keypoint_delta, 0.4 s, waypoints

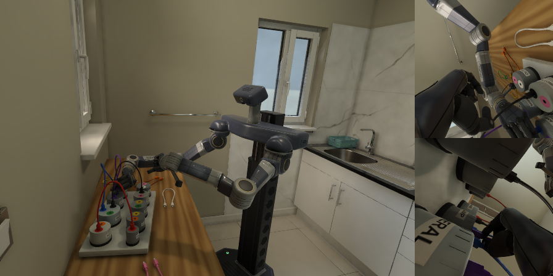R -419 561 1010, -56 24 -79, 81 -2 -58, 0, tips 6 47 121, 15 58 127, 7 45 63, -10 43 56, -22 42 51. L -246 459 1055, -84 47 28, -32 0 -95, 15, tips 17 -25 107, 17 -68 108, 7 -44 74, -10 -40 66, -21 -39 59. Base. Camera 1504, 2 26 97, 100 -6 0

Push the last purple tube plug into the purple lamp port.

R497513501499504501499505501t511515493i506468486m500500500r500500500l500500500 L496501500499502496502502504t500501500i500500500m500500500r500500500l500500499 B500500500
